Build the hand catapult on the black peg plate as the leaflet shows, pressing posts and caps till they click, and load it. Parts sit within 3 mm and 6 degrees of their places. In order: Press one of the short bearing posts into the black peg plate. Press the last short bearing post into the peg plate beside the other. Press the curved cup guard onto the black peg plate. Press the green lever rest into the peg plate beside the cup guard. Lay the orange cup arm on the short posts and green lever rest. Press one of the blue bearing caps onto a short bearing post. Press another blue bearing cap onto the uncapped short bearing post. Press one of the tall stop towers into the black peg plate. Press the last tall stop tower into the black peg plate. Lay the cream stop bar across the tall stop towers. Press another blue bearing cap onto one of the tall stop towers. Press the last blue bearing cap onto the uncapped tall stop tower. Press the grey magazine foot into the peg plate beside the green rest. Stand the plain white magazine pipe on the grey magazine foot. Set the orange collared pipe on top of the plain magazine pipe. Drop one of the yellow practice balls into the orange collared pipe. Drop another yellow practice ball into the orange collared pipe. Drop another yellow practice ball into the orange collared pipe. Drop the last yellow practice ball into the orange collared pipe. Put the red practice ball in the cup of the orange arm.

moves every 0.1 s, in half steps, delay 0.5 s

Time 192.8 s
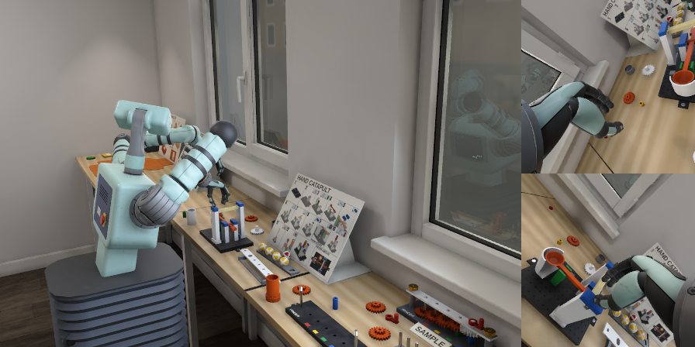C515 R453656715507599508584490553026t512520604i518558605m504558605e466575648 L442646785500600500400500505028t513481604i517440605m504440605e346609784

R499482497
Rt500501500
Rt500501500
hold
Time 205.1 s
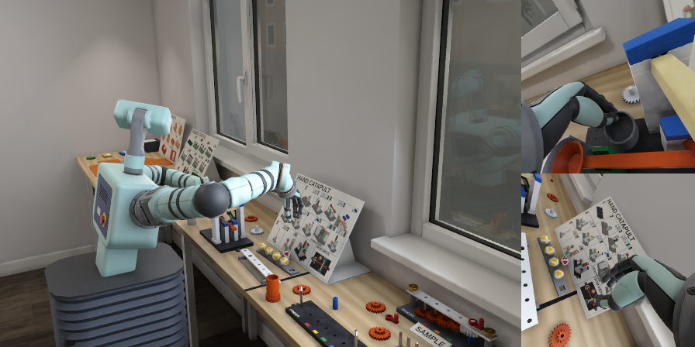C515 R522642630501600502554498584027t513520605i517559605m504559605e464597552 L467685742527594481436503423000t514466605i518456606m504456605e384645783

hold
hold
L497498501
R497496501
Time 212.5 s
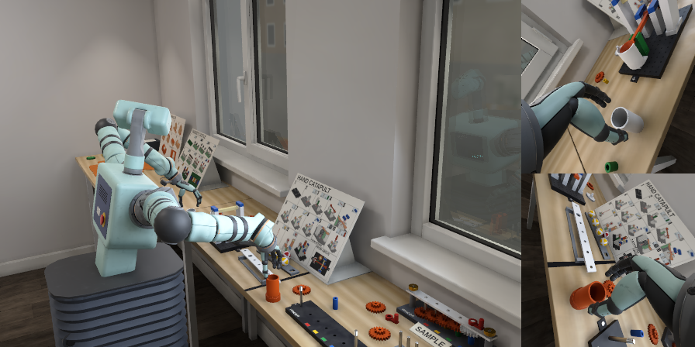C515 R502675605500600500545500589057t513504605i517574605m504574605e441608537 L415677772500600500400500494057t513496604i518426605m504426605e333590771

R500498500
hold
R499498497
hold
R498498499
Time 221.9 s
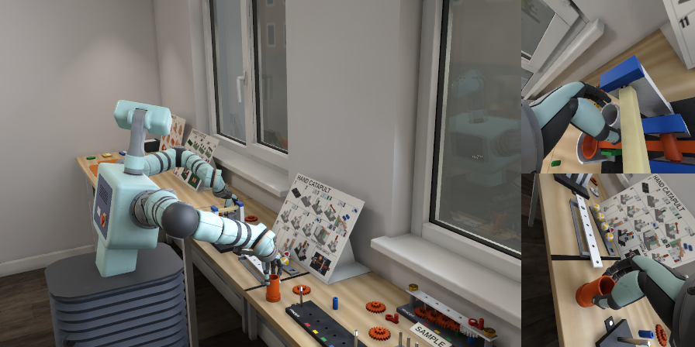C515 R502682605500600499544501590034t514518605i520564606m503565604e445606539 L464677737499600498446497416057t512495605i518426605m503426605e406623777

R487410538500502500500 L496440505503502499500e492472504
R484414554 L489426519502512501500
R481424566499502502500 L481420536500522500500
R478432577497502501500 L477430549500530500500
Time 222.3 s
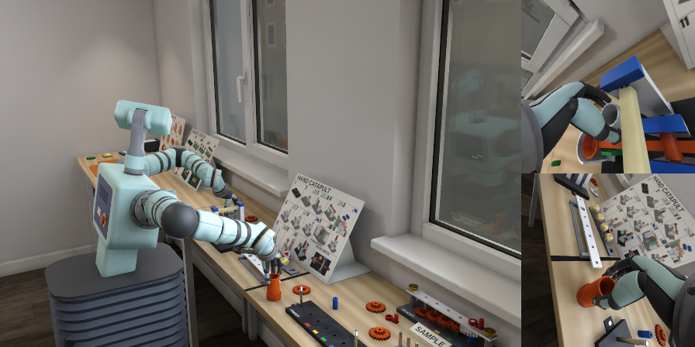C515 R502678605500600499544501590034t512518605i520564606m503565604e442606538 L464676737498600498446497416057t512495605i518426605m503426605e406622777

R476440583497502501500 L473444552500534500500
R474448586 L473454554501534498500
R474452588499502502500 L475462555501534498500
R473456590497502501500 L475468555502534501500
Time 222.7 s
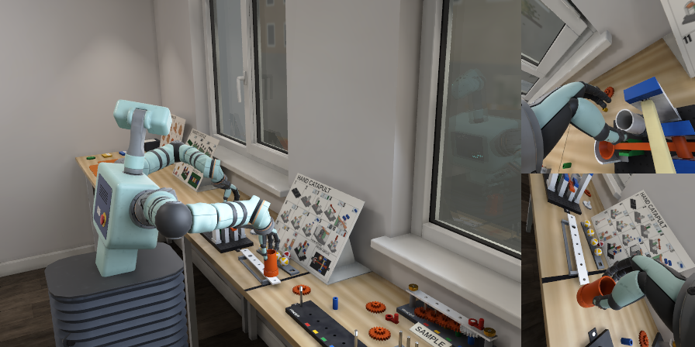C515 R499660615500600499545501589034t512518605i520564606m503565604e444603539 L462663740499600499441498419057t512495605i518426605m503426605e399614780

R473462590497502501500 L473470554502534501500
R472466592499502502500e568464579 L473474552500534500500
R472470594499502502500e561458587 L473478552500536500500
R472472594499502502500e554460595 L473480554500536500500
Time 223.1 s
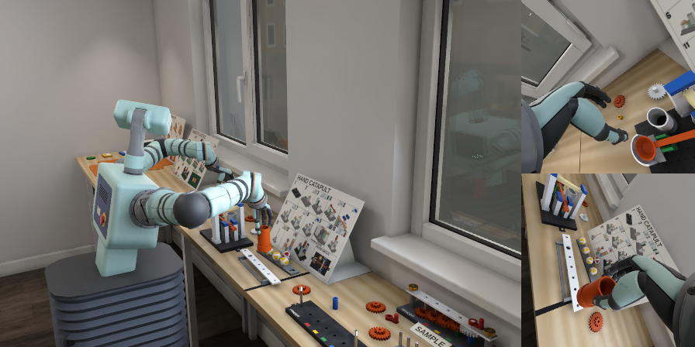C515 R494647633499600497546503589034t512518605i520564606m503565604e458599547 L457651752499600499422499437057t512495605i518426605m503426605e379614786

R472476594499502502500e546464599 L473482554501534498500
R474480595500502500500e536464604 L473486552501534498500
R474482595498502499500 L475490553500534500500
R472484594497502501500 L477494549500532500500
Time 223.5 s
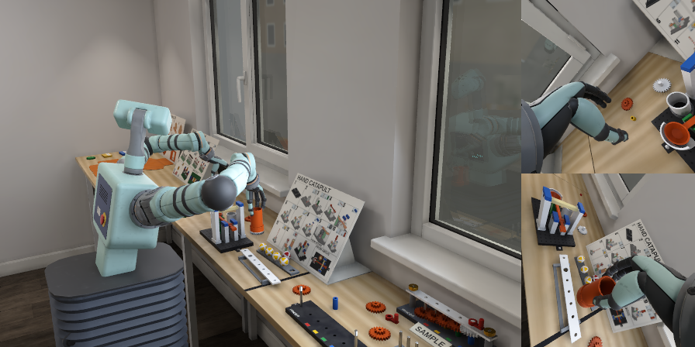C515 R488639654497600494548506588034t512518605i520564606m503565604e473591564 L452645764499600500408499460057t512495605i518426605m503426605e362612787

R471486596499502502500 L479500541501528498500
R474490595499502502500 L484510526503520499500
R474494595 L492518512502510501500
R474496595500502500500 L497512503
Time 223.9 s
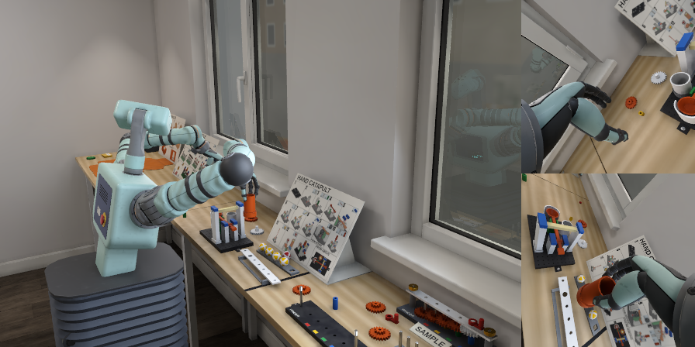C515 R482635675497600492549509587034t512518605i520564606m503565604e481582588 L446642776500600500401500486057t512495605i518426605m503426605e350607784

R474500593499504502500 L498502499
R474506593 L497498497
R474510593502502501500
R476516589499502502500
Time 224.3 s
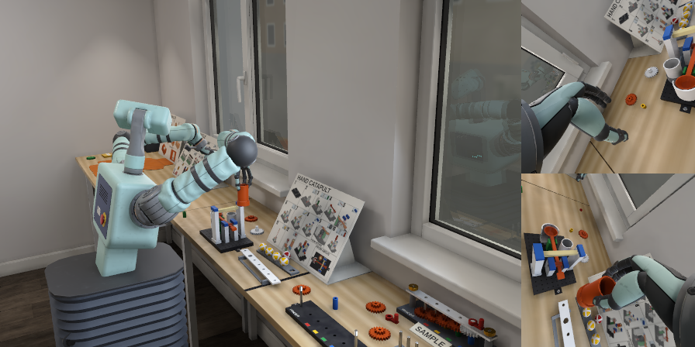C515 R476633697495599489550512586034t512518605i520564606m503565604e482577612 L442644784500600500400500504057t512495605i518426605m503426605e346606783

R477524583
R483532568502502501500
R489538551502502501500
R493548532e490534541
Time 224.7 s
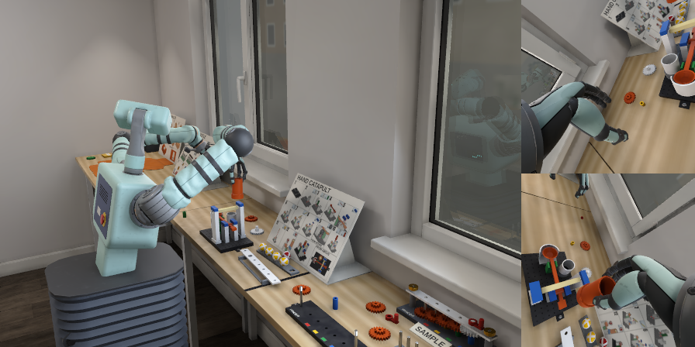C515 R470634719493599487552514584034t512518605i520564606m503565604e477578635 L442646785500600500400500504057t512495605i518426605m503426605e346606783

R497556516e498530525
R501550504e501524515
R501538498e506522508
R499526496
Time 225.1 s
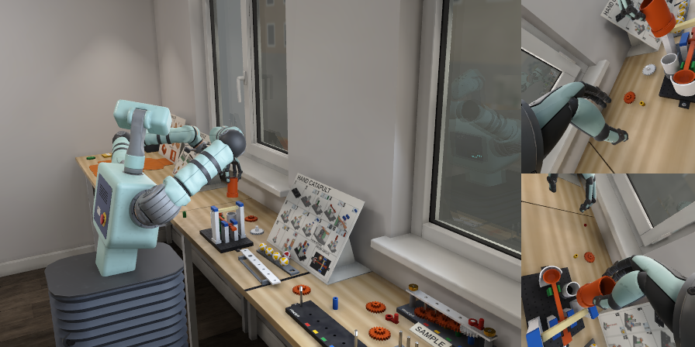C515 R465640737492599486553516583034t512518605i520564606m503565604e471585652 L442646785500600500400500504057t512495605i518426605m503426605e346606783

R499514496
R499508496
R501502498
R501500498
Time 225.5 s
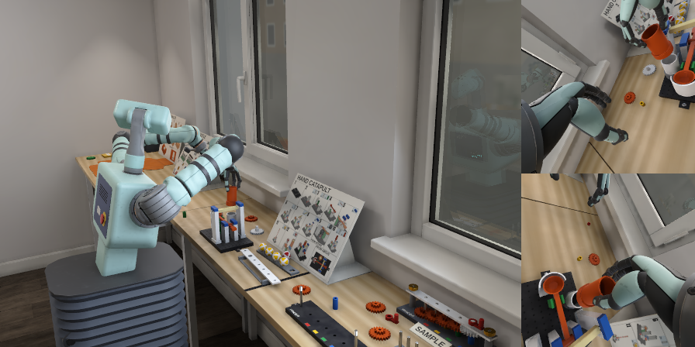C515 R464652741492599486553516583034t512518605i520564606m503565604e471590655 L442646784500600500400500504057t512495605i518426605m503426605e346606783

hold
R499498496
hold
hold
